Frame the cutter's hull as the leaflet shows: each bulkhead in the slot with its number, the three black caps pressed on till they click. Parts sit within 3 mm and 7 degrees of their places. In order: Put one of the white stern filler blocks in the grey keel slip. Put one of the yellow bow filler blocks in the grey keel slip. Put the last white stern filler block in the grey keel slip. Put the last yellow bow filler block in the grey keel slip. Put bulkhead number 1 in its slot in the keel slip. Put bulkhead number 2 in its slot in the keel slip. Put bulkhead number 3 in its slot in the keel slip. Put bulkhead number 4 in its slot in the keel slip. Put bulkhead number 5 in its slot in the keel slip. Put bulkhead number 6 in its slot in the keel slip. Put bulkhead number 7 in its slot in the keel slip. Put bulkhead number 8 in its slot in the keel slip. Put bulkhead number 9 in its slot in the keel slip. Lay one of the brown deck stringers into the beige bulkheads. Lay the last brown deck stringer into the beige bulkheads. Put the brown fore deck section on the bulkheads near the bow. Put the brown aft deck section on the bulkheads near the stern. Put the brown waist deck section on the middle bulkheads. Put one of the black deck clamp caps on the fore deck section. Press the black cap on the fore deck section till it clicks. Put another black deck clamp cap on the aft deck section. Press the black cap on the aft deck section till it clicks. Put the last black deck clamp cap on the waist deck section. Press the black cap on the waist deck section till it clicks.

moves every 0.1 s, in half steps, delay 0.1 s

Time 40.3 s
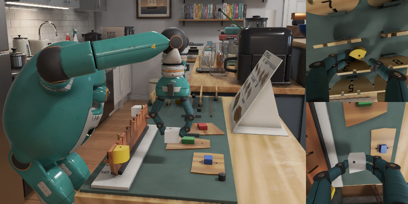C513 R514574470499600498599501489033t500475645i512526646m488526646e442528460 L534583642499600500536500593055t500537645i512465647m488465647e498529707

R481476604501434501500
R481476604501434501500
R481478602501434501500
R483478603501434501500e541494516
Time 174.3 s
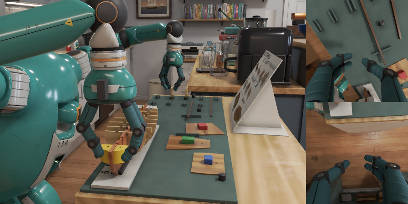C513 R484559391500600500599500484034t500474645i512525646m488525647e413521385 L523569600496600503580505440022t500520645i512481646m488481646e467521644

L534506598501478501500
L534506598500478500500
L535508600501476499500
L534508601501476499500
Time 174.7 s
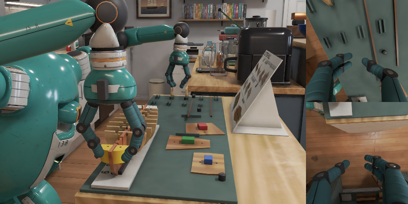C513 R484559391500600500599500484034t500474645i512525646m488525647e413521385 L530570622494600503589506455022t500520645i512481646m488481646e464522646

L535508600501476499500e511500495
L535508600503476500500e520500489
L535508597503478500500t500501500i500499500e529502484
L534512595501478501500e541508477
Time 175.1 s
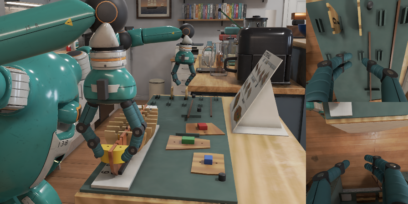C513 R484559391500600500599500484034t500474645i512525646m488525647e413521385 L538572644494600502596507472022t500520645i512481646m488481646e466523645

L528514578501482499500e541512480
L520518550501488499500
L509516524
L504508507
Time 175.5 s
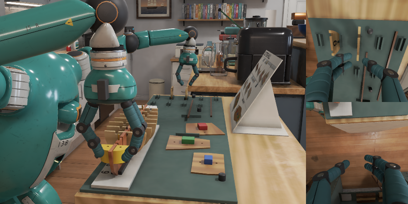C513 R484559391500600500599500484034t500474645i512525646m488525647e413521385 L543575659493600502598507484024t500521645i512480647m488481646e474525641

hold
hold
hold
L500508500
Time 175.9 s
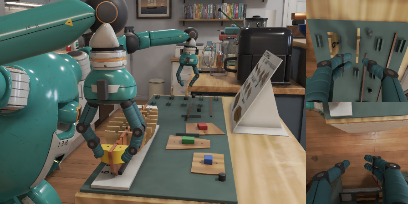C513 R484559391500600500599500484034t500474645i512525646m488525647e413521385 L543576660493600502598507483024t500521645i512480647m488481646e475526640

L500518500503498500500t500497500i500503500m500503500
L500528500t500496499i500503499m500503499
L500532500500500500500t500497500i500503500m500503500
L500528500t500498500
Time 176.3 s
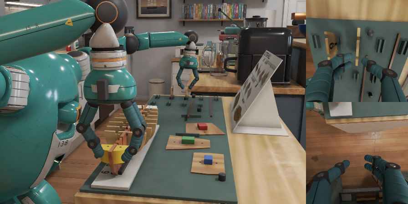C513 R484559391500600500599500484034t500474645i512525646m488525647e413521385 L543581660493600503598507484019t500518645i512482646m488483646e474526641

L500518500t500493498i500506499m500506499
L500510500t500499500i500501500m500501500
Lt500493497i500506498m500505498
Lt500502501i500499500m500499500
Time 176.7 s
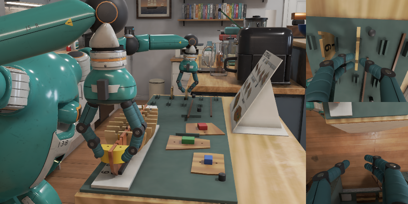C513 R484559391500600500599500484034t500474645i512525646m488525647e413521385 L543584660493600503598507484012t500514644i512485646m488486646e474528642

Lt500497499i500503499m500503499
Lt500501502i500500501m500500501
Lt500498501i500502501m500502501
Li500502501m500502501
Lt500497501i500504501m500503501
Lt500496500i500504500m500504500
Lt500496500i500505500m500505500
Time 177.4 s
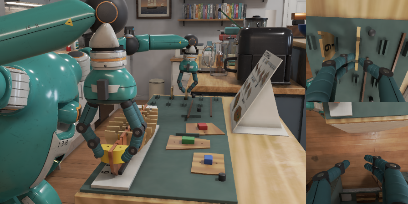C513 R484559391500600500599500484034t500474645i512525646m488525647e413521385 L543584660493600503598507484005t500511645i512489647m488489647e474528642

Lt500501500i500501500m500503500
Lt500494497i500505498m500505498
Lt500487494i500510496m500509496
Lt500482491i500513494m500512494
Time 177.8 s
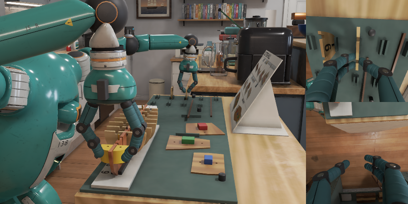C513 R484559391500600500599500484034t500474645i512525646m488525647e413521385 L543584660493600503598507484003t500511645i512491647m488491647e474528642

hold
Li500513494
hold
L500496500
L501484499
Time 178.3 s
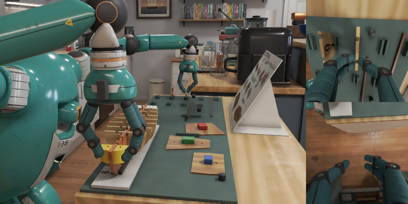C513 R484559391500600500599500484034t500474645i512525646m488525647e413521385 L543584660493600503598507484001t500509645i512491646m488492646e474528642

L499468493500502500500
L489460466500508500500
L478458437500514500500
L469466416500518500500
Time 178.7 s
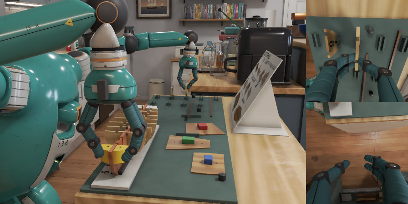C513 R484559391500600500599500484034t500474645i512525646m488525647e413521385 L542578656493600503598507482001t500509645i512491646m488492646e472526642

L468478406500520500500
L466486402497522500500
L468486400497522500500
L468484400499522501500
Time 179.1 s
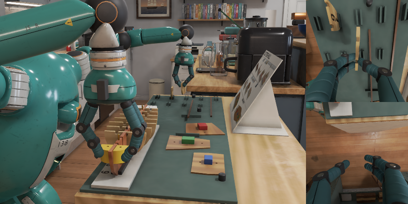C513 R484559391500600500599500484034t500474645i512525646m488525647e413521385 L536573637495600504594506467000t500509645i512491646m488492646e465523646

L468484400499522501500
L468484400497522500500
L466486402499522501500e510488490
L468486400499522501500
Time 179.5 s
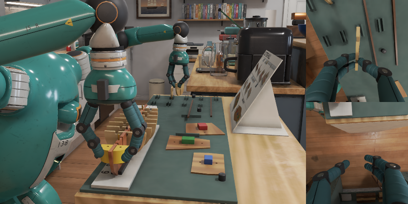C513 R484559391500600500599500484034t500474645i512525646m488525647e413521385 L528569615496600504587506452000t500509645i512491646m488492646e464522646

L469484399499522501500
L468486403499522501500
L468486403499522501500
L468484400499522501500
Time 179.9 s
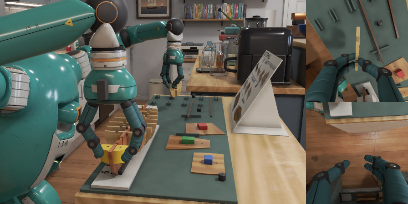C513 R484559391500600500599500484034t500474645i512525646m488525647e413521385 L521566593496600505578506438000t500509645i512491646m488492646e470519642

L468484400499522499500e542486463
L468484400499522499500e542480457
L468484403499522501500
L468486400499522501500
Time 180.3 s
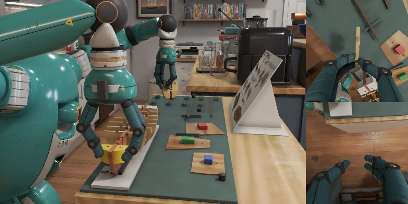C513 R484559391500600500599500484034t500474645i512525646m488525647e413521385 L514562571498600505566505425000t500509645i512491646m488492646e479516633

L469486402499522501500
L468484400500522500500
L469486402500522500500e541478422
L469488402499522501500e535478419
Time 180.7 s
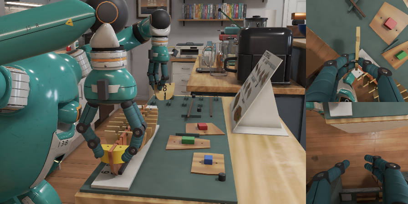C513 R484559391500600500599500484034t500474645i512525646m488525647e413520385 L507559550498600505553506415000t500509645i512491646m488492646e490513618

L468490400499522501500e533482413
L468490400499522499500e529484409
L468492400499522499500e523486406
L468492400500522500500e516486404
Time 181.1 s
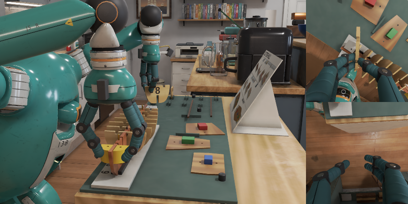C513 R484559391500600500599500484034t500474645i512525646m488525647e413521385 L499557528499600506538506408000t500509645i512491646m488492646e497509599

L469494402500522500500
L468492400499522501500
L468492400499522501500
L469492405499522499500
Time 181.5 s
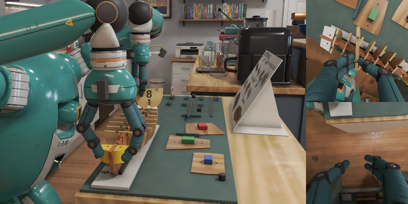C513 R484559391500600500599500484034t500474645i512525646m488525647e413520385 L492555506500600506522506403000t500509645i512491646m488492646e499506576

L472494413499520499500
L480496439500514500500
L488498462500508500500
L491498473497506500500
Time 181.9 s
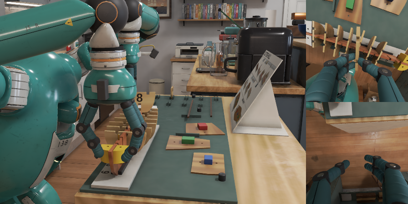C513 R484559391500600500599500484034t500474645i512525646m488525647e413520385 L486554488501600507508507401000t500509645i512491646m488492646e496506558

L489498472497506500500
L489500466500508500500
L488500459500510500500
L481500437500514500500
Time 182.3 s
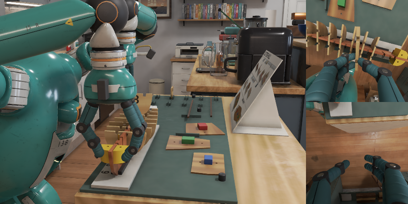C513 R484559391500600500599500484034t500474645i512525646m488525647e413520385 L484554481501600506502506400000t500509645i512491646m488492646e494506551

L472502416500518500500
L469508408500520500500
L473516417499518499500
L483526447499512499500
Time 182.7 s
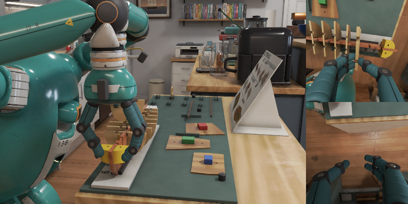C513 R484559391500600500599500484034t500474645i512525646m488525647e413520385 L478554464501600507490507401000t500509645i512491646m488492646e486508534

L492530477
L499520493t500485493i500514493m500513494
L501506499
hold
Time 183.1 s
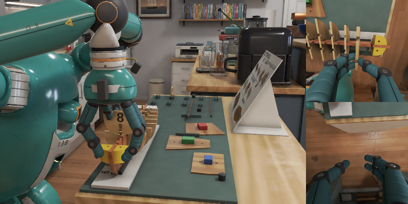C513 R484559391500600500599500484034t500474645i512525646m488525647e413520385 L476560457502600506484507401000t500509645i512491646m488492646e482511528

hold
L499504501501502499500
L497508503503502497500
L497510503
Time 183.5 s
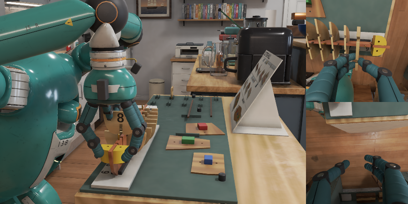C513 R484559391500600500599500484034t500474645i512525646m488525647e413520385 L476560457503600506484507402000t500509645i512492646m488492646e483511528

L500508500503500500500
L500508500
L500510500
L500516500
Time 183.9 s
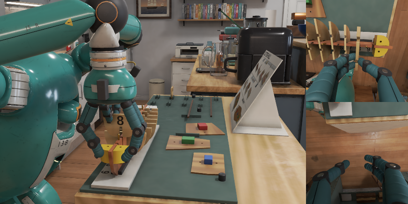C513 R484559391500600500599500484034t500474645i512525646m488525647e413520385 L476562458503600508484509402000t500509645i512492646m488492646e482512527

L500522500
L500526500
L500524500
L500514500
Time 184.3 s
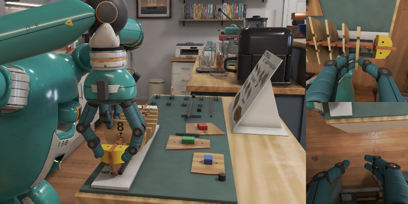C513 R484559391500600500599500484034t500474645i512525646m488525647e413520385 L476566458503600508484509402000t500509645i512492646m488492646e484514527

Le499496501
hold
hold
L500502500499500501500
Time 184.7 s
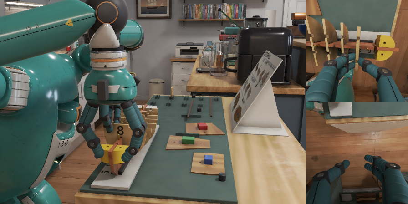C513 R484559391500600500599500484034t500474645i512525646m488525647e413521385 L476568458503600508484509402000t500509645i512492646m488492646e484514527

L499506499499498501500
L499510499499498501500
L500514500
L503520500
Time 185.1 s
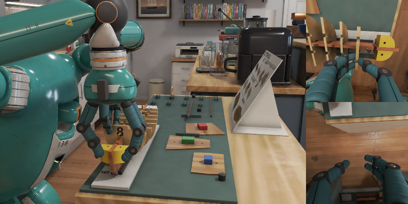C513 R484559391500600500599500484034t500474645i512525646m488525647e413521385 L475569457502600507484508402000t500509645i512492646m488492646e484515527

L503524500
L500524500
L500522500
L500516500
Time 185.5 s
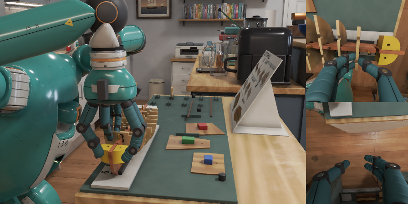C513 R484559391500600500599500484034t500474645i512525646m488525647e413521385 L476574457502600507484508402000t500509645i512492646m488492646e485517527

L500512500
hold
hold
hold
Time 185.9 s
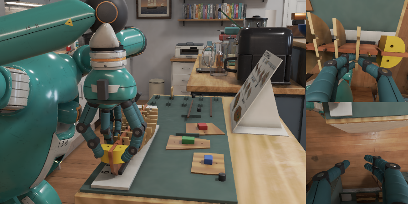C513 R484559391500600500599500484034t500474645i512525646m488525647e413521385 L476577457502600507484508402000t500509645i512492646m488492646e486518527

Lt500492497i500507497m500507497
Lt500499500i500501500m500501500
Lt500501500i500498500m500498500
Lt500503500i500497500m500497500
Lt500504499i500496499m500496499
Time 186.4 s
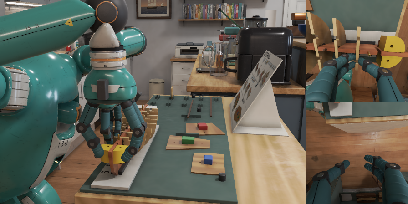C513 R484559391500600500599500484034t500474645i512525646m488525647e413521385 L476577457502600507484508402003t500511646i512491647m488490647e486518527

Lt500506500i500494500m500494500
hold
hold
hold
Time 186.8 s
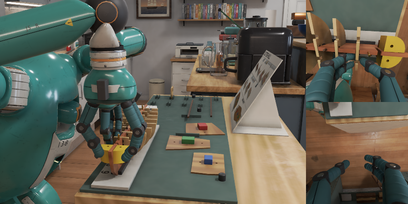C513 R484559391500600500599500484034t500474645i512525646m488525647e413521385 L476577457502600507484508402014t500516645i512485646m488485647e486518527

Lt500501500i500499500m500499500
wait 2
L500484500
L500464503t500501500i500499500m500499500
L504444518
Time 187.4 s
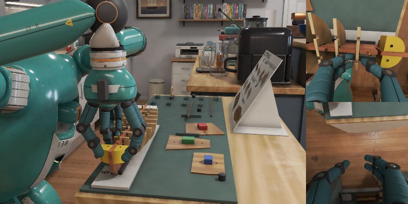C513 R484559391500600500599500484034t500474645i512525646m488525647e413521385 L476576457502600507484508402017t500518645i512484647m488483647e486518527

L511434540t500503500i500497500m500497500
L517452570500498500500
L521478594t500504500i500496500m500496500
L524494605
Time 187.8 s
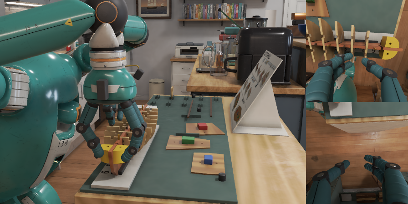C513 R484559391500600500599500484034t500474645i512525646m488525647e413521385 L478564466503600507485507401021t500520645i512482647m488481647e489511536

L524498605500498500500t500504500i500496500m500496500
L522500604e532496602
L522500604500498503500t500503500i500496500m500496500e524496602
L524502605t500502500
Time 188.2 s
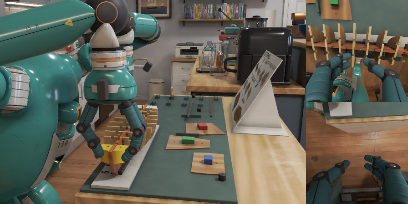C513 R484559391500600500599500484034t500474645i512525646m488525647e413521385 L483563489503600506486506401029t500524645i512478647m488478647e498510558

L524502605500498500500t500503500i500496500m500496500
L522502604t500503500
L522500604501498501500t500504500i500496500m500497500
L522500604501498501500m500497500
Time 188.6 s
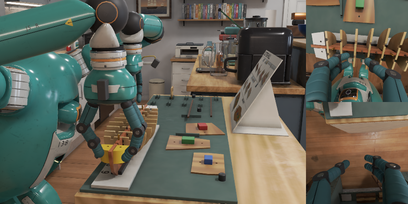C513 R484559391500600500599500484034t500474645i512525646m488525647e413521385 L488563512502600505487505401036t500527646i512474647m488474647e501511582

L522500604500498500500t500504500i500497500m500496500e477510608
L522500604500498500500i500497500e467508607
L522502604t500504500i500497500m500496500e460512603
L524504602501498501500i500497500e453514601
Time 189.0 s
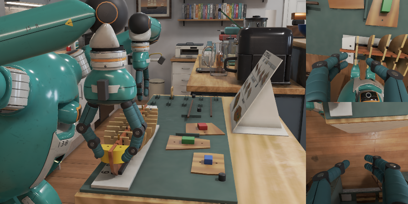C513 R484559391500600500599500484034t500474645i512525646m488525647e413521385 L493563535501600505489505401043t500531646i512471647m488470647e497514606

L524506602500496500500t500504500i500496500m500497500
L524506602m500497500
L522508604500498500500t500504500i500496500m500496500
L522508604
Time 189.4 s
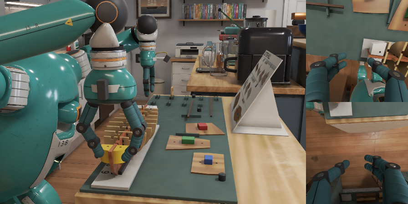C513 R484559391500600500599500484034t500474645i512525646m488525647e413520385 L499564557501600504491504401051t500535646i512467647m488467647e485517628

L522510601501498501500t500504500i500496500m500496500
L524508602500498500500
L524508602500498500500t500504500i500496500m500496500
L522508604500498500500
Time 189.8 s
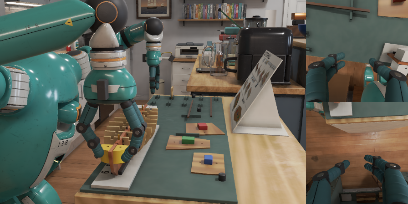C513 R484559391500600500599500484034t500474645i512525646m488525647e413520385 L504566580500600504492504400058t500538646i512463647m488463647e469520643

L524508602500498500500t500504500i500496500m500496500
L524508602500498500500
L522508601500498500500t500504500i500496500m500496500
L524508602
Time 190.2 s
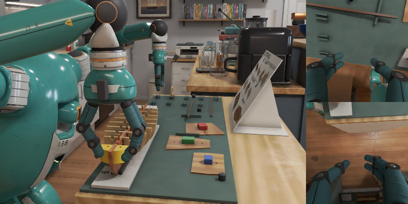C513 R484559391500600500599500484034t500474645i512525646m488525647e413520385 L509568603500600503494503400065t500542646i512460647m488460647e454521650

L524508602500498500500t500504500i500496500m500496500
L524508602500498500500
L525508604499498499500t500504500i500496500m500496500e481506507
L524508602
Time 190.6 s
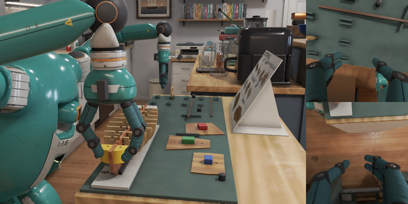C513 R484559391500600500599500484034t500474645i512525646m488525647e413520385 L514570625499600502495502400073t500546646i512456647m488456647e446520653

L524508602501498499500t500504500i500496500m500496500
L522510604501496499500
L524510602t500503500i500496500m500496500
L524510599500498500500t500503500
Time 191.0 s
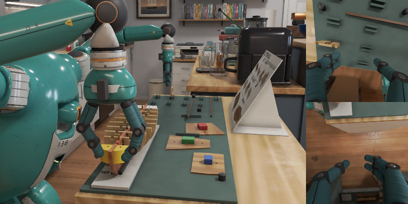C513 R484559391500600500599500484034t500474645i512525646m488525647e413520385 L520572648499600501497501400080t500550646i512452647m488452647e445521653

L522510592i500497500m500497500
L517516567
L511518537
L504512516
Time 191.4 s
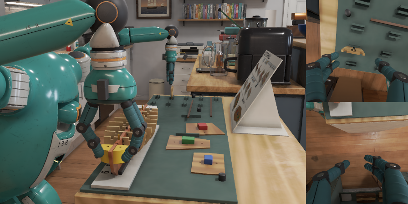C513 R484559391500600500599500484034t500474645i512525646m488525647e413520385 L524574668499600501498501400086t500552646i512449647m488449647e451522652

hold
hold
hold
L500510497
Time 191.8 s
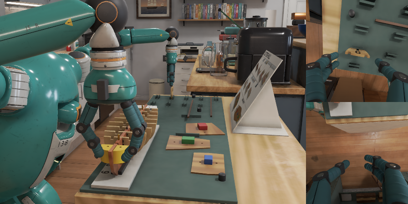C513 R484559391500600500599500484034t500474645i512525646m488525647e413520385 L524576670499600501498501400086t500552646i512449647m488449647e452523652

L500520497499498499500t500497500i500503500m500503500
L499528499t500495500i500502500m500502500
L499530499501500499500i500503500
L500526500t500499500i500501500
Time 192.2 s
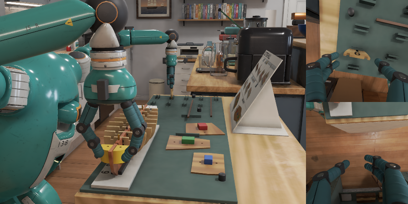C513 R484559391500600500599500484034t500474645i512525646m488525647e413520385 L524580669500600501499501400083t500550646i512450647m488450647e451523652

L500520500t500497500i500503500m500503500
Lt500499500
Lm500502500
Lt500495500i500505500m500505500
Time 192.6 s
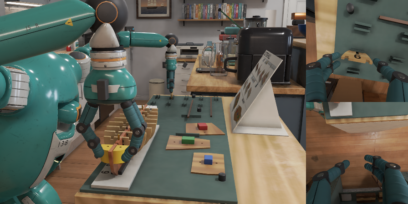C513 R484559391500600500599500484034t500474645i512525646m488525647e413520385 L524584669500600502498502400078t500547646i512453647m488452647e451523652

Lm500507500
Lt500492500i500505500m500510500
Lt500497500i500505500m500505500
Lt500496500i500505500m500504500
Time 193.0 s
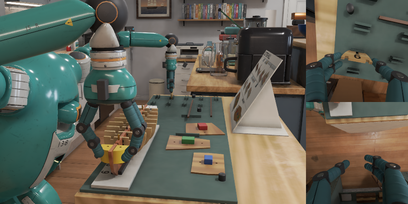C513 R484559391500600500599500484034t500474645i512525646m488525647e413520385 L524584669500600502498502400068t500542646i512457647m488458647e451523652

Lt500499500i500502500m500501500
Lt500494499i500504499m500504499
Lt500490499i500507499m500506499
Lm500506499
Lt500489498i500511499m500507499
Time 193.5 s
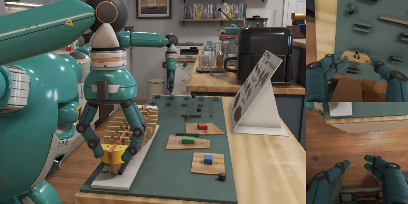C513 R484559391500600500599500484034t500474645i512525646m488525647e413520385 L524584669500600502498502400061t500539645i512457646m488465646e451523652

Li500513499
L500492500t500491499i500511500
L501476499t500494500i500510500m500500501
L498464480500504500500t500496500i500509500m500497501
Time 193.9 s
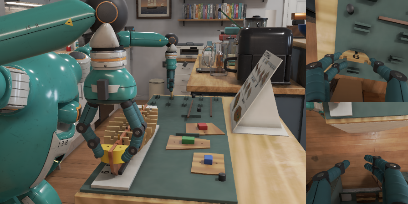C513 R484559391500600500599500484034t500474645i512525646m488525647e413520385 L524583669500600502498502400057t500537645i512456647m488470645e451523652

L490456449500510500500t500498500i500508500m500496501
L483460425500516500500i500507500
L480472408499520501500t500498500m500497500
L481480399499520501500t500496500i500509500m500499500
